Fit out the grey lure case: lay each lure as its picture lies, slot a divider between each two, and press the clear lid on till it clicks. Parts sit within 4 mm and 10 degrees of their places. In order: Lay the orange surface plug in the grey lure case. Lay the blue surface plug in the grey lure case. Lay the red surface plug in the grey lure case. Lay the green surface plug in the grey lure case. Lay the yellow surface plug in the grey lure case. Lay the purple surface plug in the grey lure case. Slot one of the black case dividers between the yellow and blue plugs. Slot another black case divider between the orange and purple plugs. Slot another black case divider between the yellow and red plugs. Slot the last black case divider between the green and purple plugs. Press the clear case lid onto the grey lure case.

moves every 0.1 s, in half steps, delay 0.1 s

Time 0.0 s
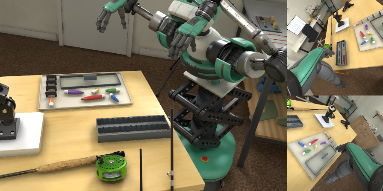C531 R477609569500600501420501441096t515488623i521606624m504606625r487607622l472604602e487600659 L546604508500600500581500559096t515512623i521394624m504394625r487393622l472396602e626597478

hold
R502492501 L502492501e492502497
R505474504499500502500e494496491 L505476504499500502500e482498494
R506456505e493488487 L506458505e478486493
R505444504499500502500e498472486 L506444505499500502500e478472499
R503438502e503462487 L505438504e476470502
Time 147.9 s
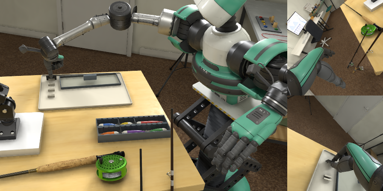C531 R409664554498600508489492599000t515538625i517551625m506543572r490540564l478539558e484593566 L564615382500600500588500548096t515512623i521394624m504394625r487393622l472396602e665590410

R502490498m500500497r500500497l501501498
R504476496m500500497r500500497l500500498
R514462488500494500500
R529454477500488500500m500500497r500500497l500500498
R547446461500480498500
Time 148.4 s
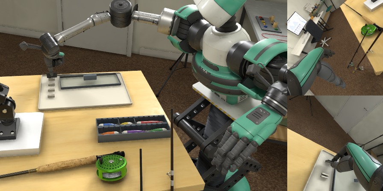C531 R411659552498600508486492599000t515537625i517551625m506543568r490540560l479540555e484591568 L564615382500600500588500548096t515512623i521394624m504394625r487393622l472396602e665590410

R562442450502474498500
R574450440502470498500m500501498r500501499l500501498
R580464435500468498500e513472526
R584480431500466496500
R584490429502466496500i500497498r499501499
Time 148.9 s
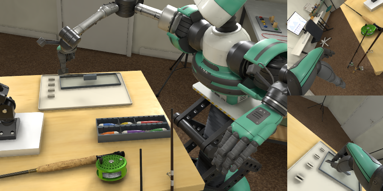C531 R431647537496600508459491591000t515537625i517551625m506544564r490541558l478541552e488581579 L564615382500600500588500548096t515512623i521394624m504394625r487393622l472396602e665590410

R584496427502466496500
R586500427500464496500
R586500429500464496500
R586500429500464498500e495486478
R586500427502466498500e491484464
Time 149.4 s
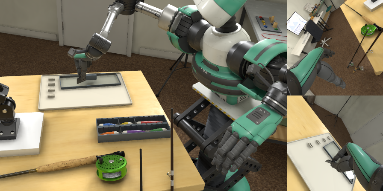C531 R453646519495600508433491573000t515537625i517551625m506544564r490542557l478541552e488579577 L564615382500600500588500548096t515512623i521394624m504394625r487393622l472396602e665590410

R586500427502466498500e489484460
R586502427502464496500
R584500429500464498500
R586500429500466498500e496474438
R586500429502466498500e500462426
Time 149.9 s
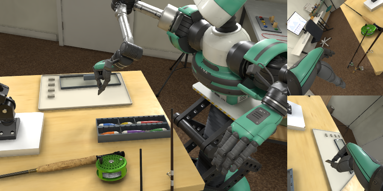C531 R474646503493599508415490552000t515537625i517551625m506544564r490542557l478541552e486576567 L564615382500600500588500548096t515512623i521394624m504394625r487393622l472396602e665590410

R586498429502464498500e505468420
R586500429502464498500e509472418
R584502429500466498500e515470416
R584506431502466498500t502510497r500501500e519476413
R584514431502464498500
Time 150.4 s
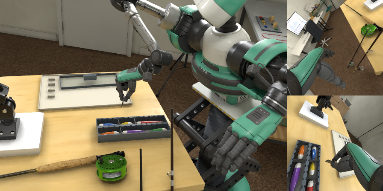C531 R498647483491599508402490520000t515537625i517551625m506544564r490542557l478541552e490567541 L564615382500600500588500548096t515512623i521394624m504394625r487393622l472396602e665590410

R582522431502466498500
R576530436500468500500
R568534444500472500500
R549528460500480500500
R531518475500488498500
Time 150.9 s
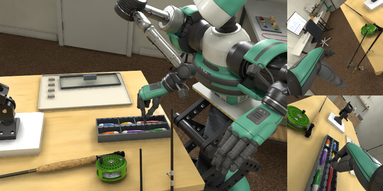C531 R516654469489599507401490495000t515537625i517551625m506544564r490542557l478541552e494569524 L564615382500600500588500548096t515512623i521394624m504394625r487393622l472396602e665590410

R512508490
R504502498
hold
hold
R498500500
R498502500502502500500
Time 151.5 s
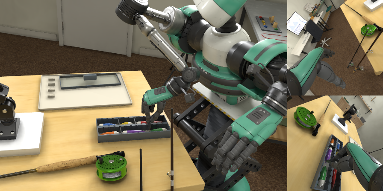C531 R519655467490599507401491491000t515537625i517551625m506544564r490542557l478541552e496571520 L564615382500600500588500548096t515512623i521394624m504394625r487393622l472396602e665590410

R496502500504504500500
R496502500504504500500
R498504500
R500506500
R500506500
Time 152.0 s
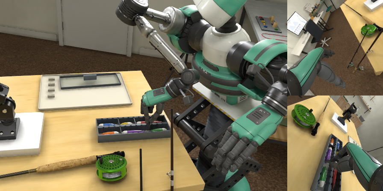C531 R518656467490599509401491493000t515537625i517551625m506544564r490543557l478541552e496572519 L564615382500600500588500548096t515512623i521394624m504394625r487393622l472396602e665590410

R500506500
R500504498
hold
R502502498498500500500
R502502500494500498500
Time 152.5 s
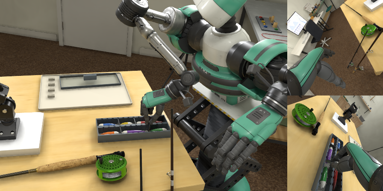C531 R518657466490599509401491493000t515537625i517551625m506544564r490542557l478541552e496572518 L564615382500600500588500548096t515512623i521394624m504394625r487393622l472396602e665590410

R500504502492500498500
R498506504490502498500
R498508504490500498500
R500508504
R500506502498500500500
